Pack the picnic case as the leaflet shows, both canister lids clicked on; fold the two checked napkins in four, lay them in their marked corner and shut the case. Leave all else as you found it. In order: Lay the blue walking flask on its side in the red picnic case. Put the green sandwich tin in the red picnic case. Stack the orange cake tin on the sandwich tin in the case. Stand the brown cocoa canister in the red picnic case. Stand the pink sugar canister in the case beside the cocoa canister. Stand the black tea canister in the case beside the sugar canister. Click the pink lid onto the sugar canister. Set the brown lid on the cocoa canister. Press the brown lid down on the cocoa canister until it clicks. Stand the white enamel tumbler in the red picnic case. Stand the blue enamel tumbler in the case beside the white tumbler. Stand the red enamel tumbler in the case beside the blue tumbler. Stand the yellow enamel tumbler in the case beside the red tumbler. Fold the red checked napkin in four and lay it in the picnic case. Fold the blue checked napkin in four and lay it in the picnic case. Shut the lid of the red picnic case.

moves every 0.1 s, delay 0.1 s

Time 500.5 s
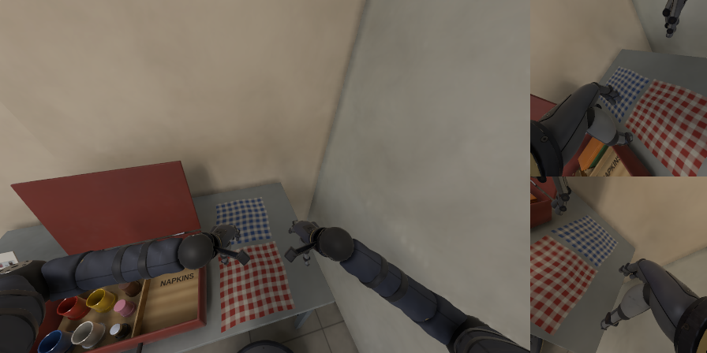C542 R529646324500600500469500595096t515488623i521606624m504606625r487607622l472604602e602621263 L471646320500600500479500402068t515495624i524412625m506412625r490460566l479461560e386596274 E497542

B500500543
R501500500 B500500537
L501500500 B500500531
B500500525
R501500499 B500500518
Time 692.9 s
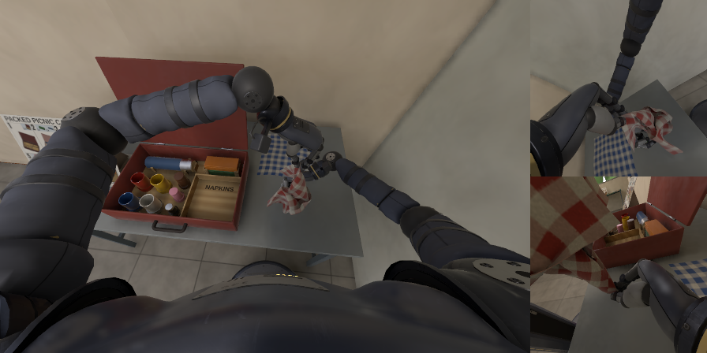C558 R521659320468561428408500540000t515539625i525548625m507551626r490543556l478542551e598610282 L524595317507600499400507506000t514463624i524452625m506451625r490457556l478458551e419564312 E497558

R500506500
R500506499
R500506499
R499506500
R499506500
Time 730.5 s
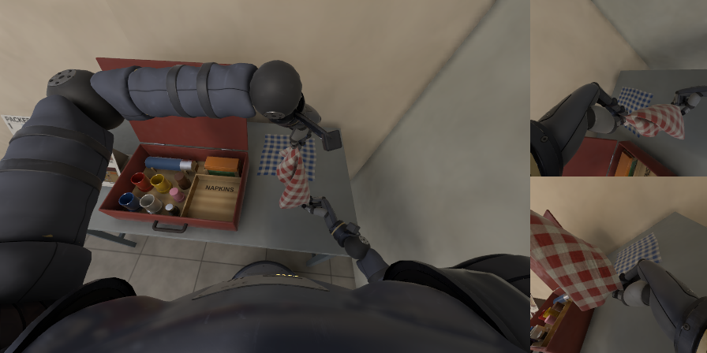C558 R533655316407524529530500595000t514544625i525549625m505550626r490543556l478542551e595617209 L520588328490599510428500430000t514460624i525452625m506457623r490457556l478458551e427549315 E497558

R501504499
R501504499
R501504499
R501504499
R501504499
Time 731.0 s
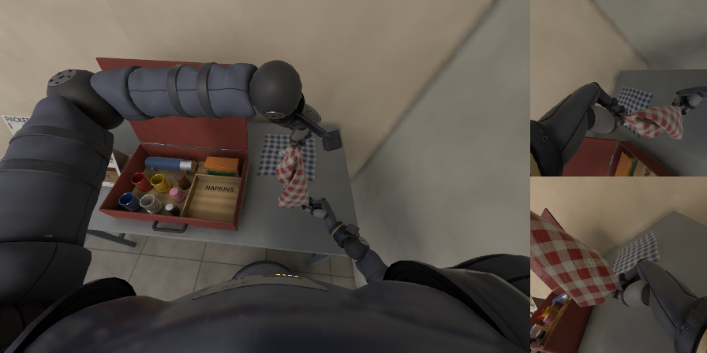C558 R534657315407524529530500595000t514544625i525549625m505550626r490543556l478542551e593618208 L521588328490599510428500430000t514460624i525452625m506457623r490457556l478458551e427549315 E497558

R501504500
R501504500
R501504499
R501505499
R501505499
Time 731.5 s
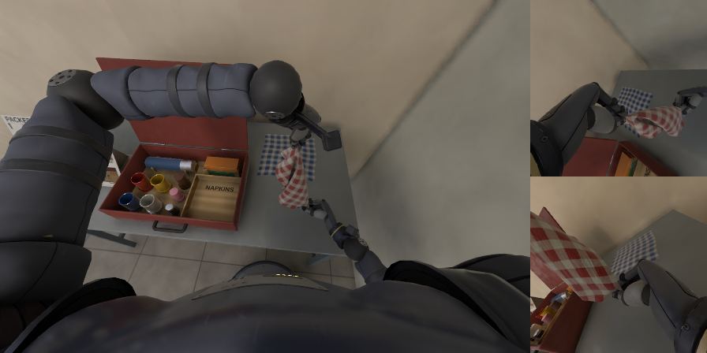C558 R534660315407524529530500595000t514544625i525549625m505550626r490543556l478542551e591619208 L520588328490599510428500430000t514460624i525452625m506457623r490457556l478458551e427549315 E497558

hold
hold
hold
hold
hold
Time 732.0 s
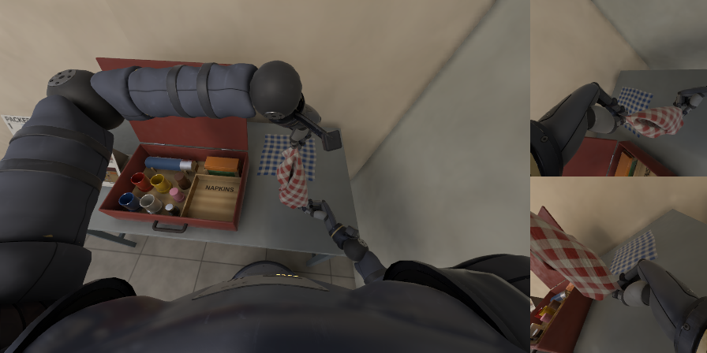C558 R535661315407524529530500595000t514544625i525549625m505550626r490543556l478542551e591619208 L520588328490599510428500430000t514460624i525452625m506457623r490457556l478458551e427549315 E497558

hold
hold
hold
hold
hold
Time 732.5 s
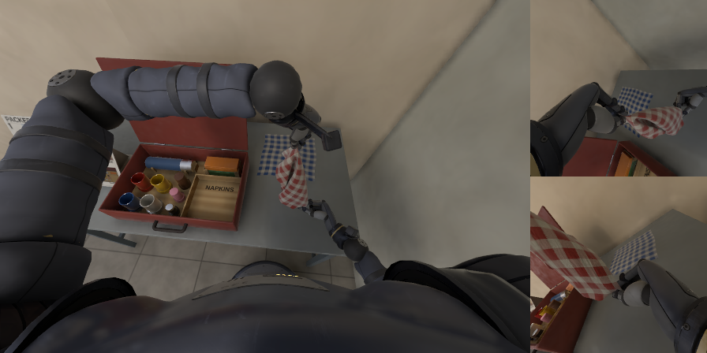C558 R535661315407524529530500595000t514544625i525549625m505550626r490543556l478542551e591619208 L520588328490599510428500430000t514460624i525452625m506457623r490457556l478458551e427549315 E497558

hold
hold
hold
hold
hold
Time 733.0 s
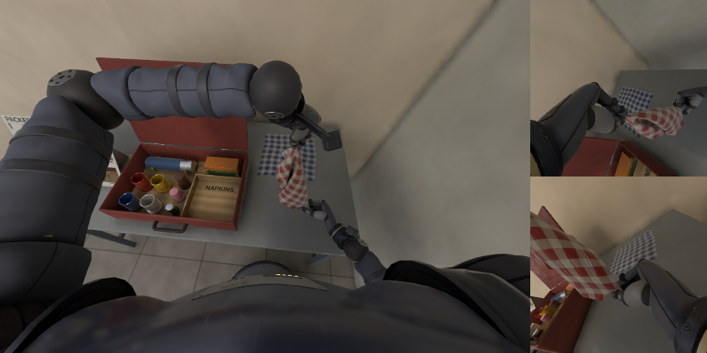C558 R535661315407524529530500595000t514544625i525549625m505550626r490543556l478542551e591619208 L520588328490599510428500430000t514460624i525452625m506457623r490457556l478458551e427549315 E497558

hold
hold
R500497500t504522491i496492497m500490494r500499501l500500501
R500495500t502500498i499507501m502507499r500498503
R500496500t502476501i501526502m502526501r500499505l501499504
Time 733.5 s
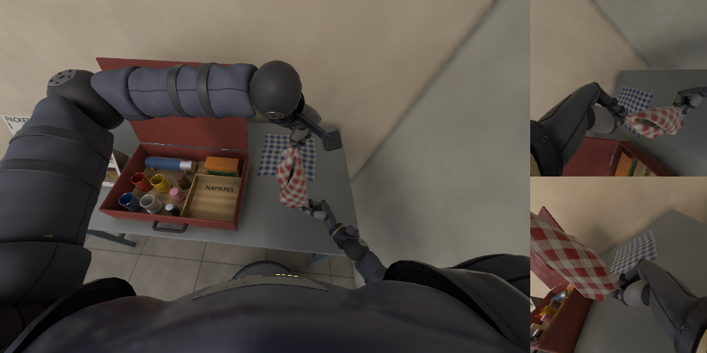C558 R535659315407524529530500595000t513545624i525551626m504551625r490542557l478542552e592619208 L520588328490599510428500430000t514460624i525452625m506457623r490457556l478458551e427549315 E497558

Rt502467500i501529500m502528500r500499506l501498505
Rt500469500i499526498m501523499r500499504
Rt500484499m500512499r500500502
Rt500495500r500500502l500500502
Rt500499500m500502500r500500502
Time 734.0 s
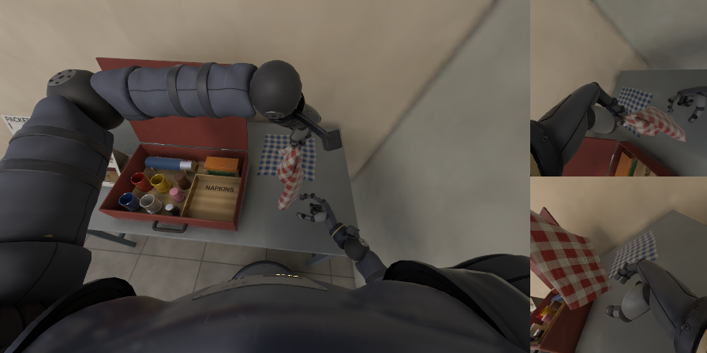C558 R535659315407524529530500595057t515510624i524583626m506582625r490541563l478540557e592618208 L520588329490599510428500430000t514460624i524452625m506457623r490457556l478458551e427549315 E497558

Rr500500502l500500502
hold
Rr500499501
Rr500499501
Rl501499501
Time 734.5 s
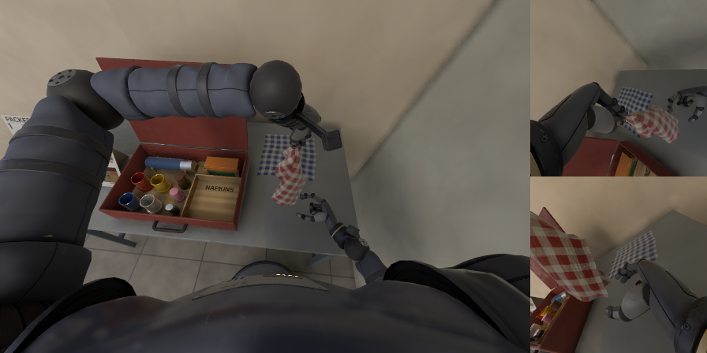C558 R535659315407524529530500595057t515511624i524583626m506583625r490540565l478540559e592618208 L520588329490599510428500430000t514460624i525452625m506457623r490457556l478458551e427549315 E497558

hold
hold
hold
hold
hold
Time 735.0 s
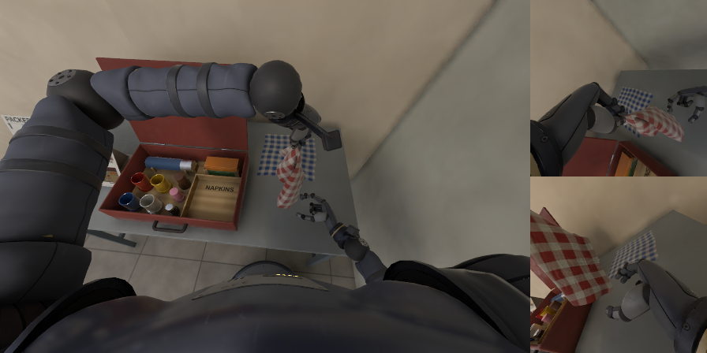C558 R535659315407524529530500595057t515511624i524583626m506583625r490540566l479539560e592618208 L520588328490599510428500430000t514460624i525452625m506457623r490457556l478458551e427549315 E497558

hold
hold
hold
hold
hold
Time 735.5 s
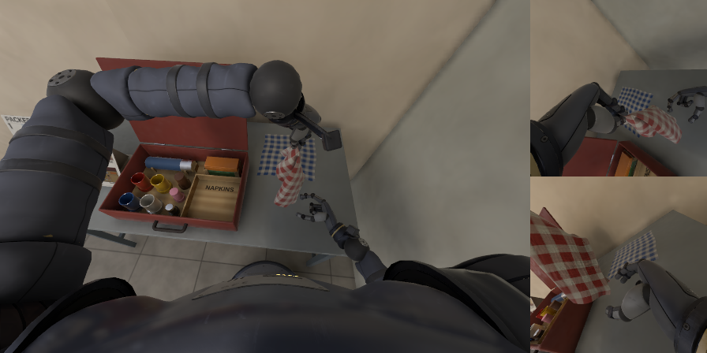C558 R535659315407524529530500595057t515511624i524583626m506583625r490540566l479539560e592618208 L520588328490599510428500430000t514460624i525452625m506457623r490457556l478458551e427549315 E497558

hold
hold
hold
hold
hold
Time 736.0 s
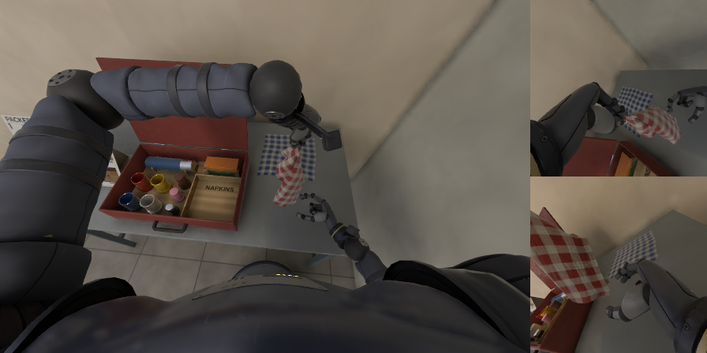C558 R535659315407524529530500595057t515511624i524583626m506583625r490540566l479539560e592618208 L520588328490599510428500430000t514460624i525452625m506457623r490457556l478458551e427549315 E497558

hold
hold
hold
hold
hold
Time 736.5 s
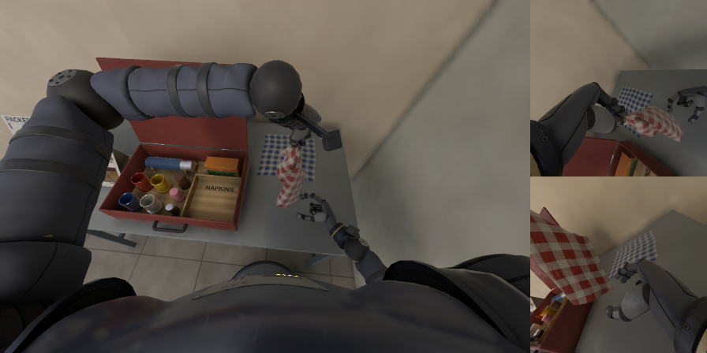C558 R535659315407524529530500595057t515511624i524583626m506583625r490540566l479539560e592618208 L520588328490599510428500430000t514460624i525452625m506457623r490457556l478458551e427549315 E497558

hold
hold
hold
hold
hold
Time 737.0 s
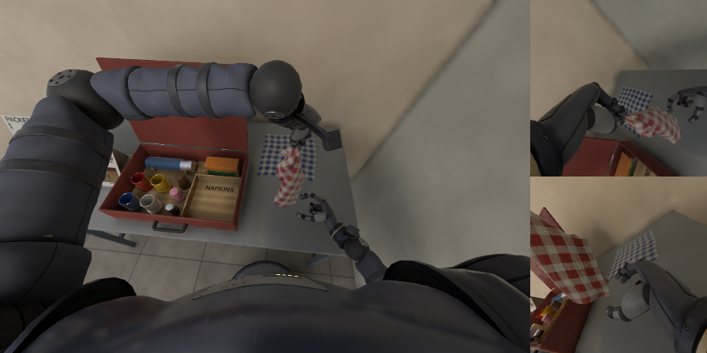C558 R535659315407524529530500595057t515511624i524583626m506583625r490540566l479539560e592618208 L520588328490599510428500430000t514460624i524452625m506457623r490457556l478458551e427549315 E497558

hold
hold
hold
hold
hold
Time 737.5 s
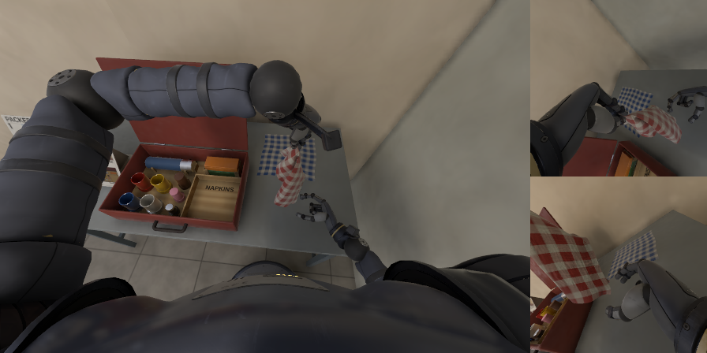C558 R535659315407524529530500595057t515511624i524583626m506583625r490540566l479539560e592618208 L520588328490599510428500430000t514460624i524452625m506457623r490457556l478458551e427549315 E497558

hold
R505499499
R511498498500498500500
R515497497500495499500 L500500499500501500500
R517497498501492498500e526491510 L500500499499502500500
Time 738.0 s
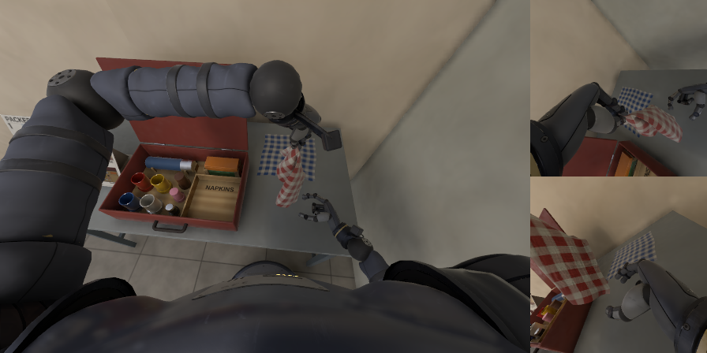C558 R538659314407524528528500596057t515511624i524583626m506583625r490540566l479539560e594618208 L521588328491599510428500430000t514460624i525452625m506457623r490457556l478458551e427549315 E497558

R518496500501489498500e529490515 L500500498499504499500
R518494501501488498500e528489517 L501500497499506499500
R517491503502487497500e527488520 L500500496499508499500
R516490504502486497500e526487523 L500501495499508499500
R515487508502485497500e525487527 L500501494499509499500
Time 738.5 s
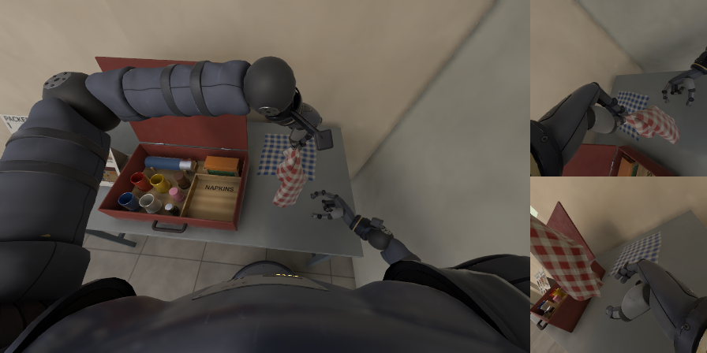C558 R548654314404529505505496600057t515511624i524583626m506583625r490540566l479539560e610610218 L521587327493599509420500439000t514460624i524452625m506457623r490457556l478458551e424550314 E497558

R514485511502485497500e524487531 L500501495499509499500
R511482514501484497500 L500501495498510498500
R509479517501484497500 L501501494498511498500
R506476519502483497500 L500501494498511498500
R504476520502483496500 L500501494498511498500
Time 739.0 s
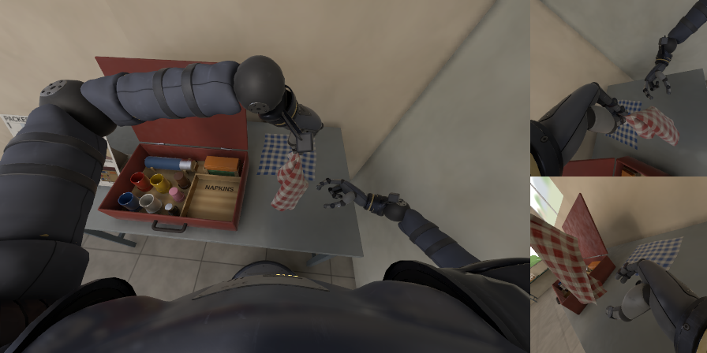C558 R553644321409534478474494596057t515511624i524583626m506583625r490540566l479539560e621603237 L521588323498600508410501456000t514460624i524452625m506457623r490457556l478458551e421553313 E497558

R502475521502483496500 L500501494498511499500
R499474521502482496500 L500501494499511499500
R496474520502482496500 L501501493499511498500
R494475519502482496500 L500501493498511498500
R491476518502483497500 L500501494498511498500e498503499
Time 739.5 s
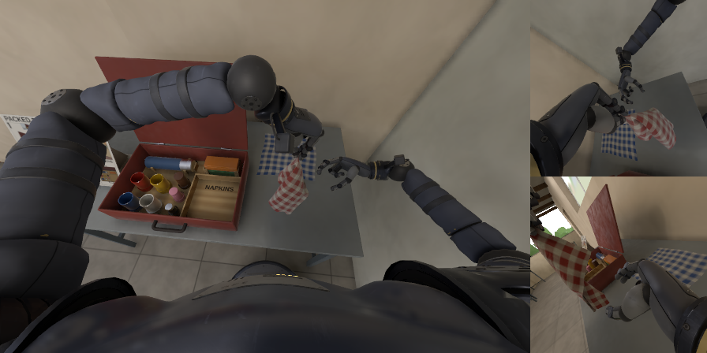C558 R553631331423542451444493582058t515511624i524583626m506583625r490540566l479539560e621600260 L522588320502600505403503475000t514460624i524452625m506457623r490457556l478458551e419556313 E497558

R489477517502483497500e487496541 L500501494498511498500e497502499
R487478514502483497500 L500501494498510499500e498505499
R485479512502483497500 L501501495499510499500e499506499
R482483510502484496500 L501502494499509499500
R481484509503485496500 L501500495499509498500
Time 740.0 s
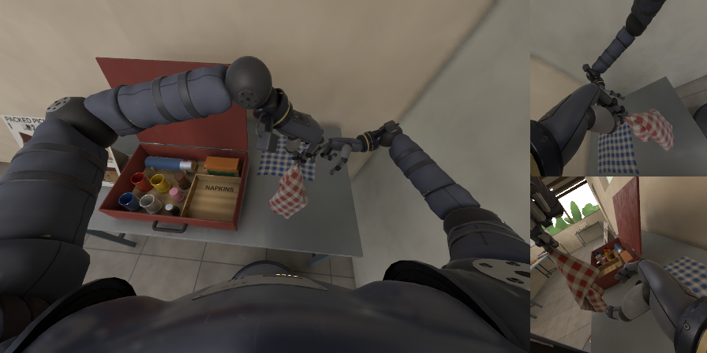C558 R547621338445548432421495561058t515511624i524583626m506583625r490540566l479539560e612598281 L522590317505600502400505494000t514460624i524453625m506456623r490457556l478458551e418559312 E497558

R480487506502486497500 L500501495498508498500
R480488505502486498500 L500501496499507499500
R480489504501487498500 L500500497499506500500
R481490503501488497500 L500500497499504500500
R482492502502489497500
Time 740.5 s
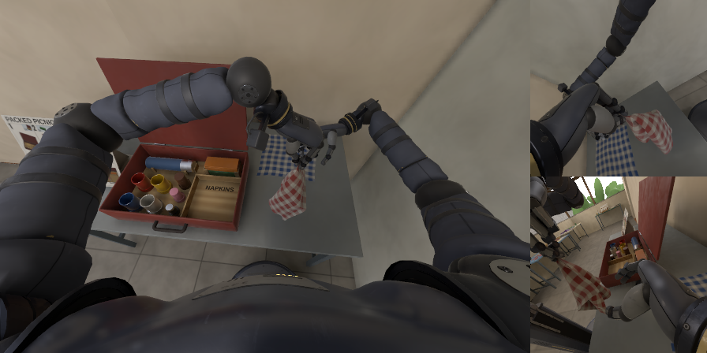C558 R537615340466552422408498539058t515511624i524583626m506583625r490540566l479539560e600596295 L523590315506600499400506506000t514460624i524453625m506456624r490457556l478458551e419562312 E497558

R483493501502490498500 L500500499
R484493500501491499500
R487494500501492499500
R492497501501495499500
hold
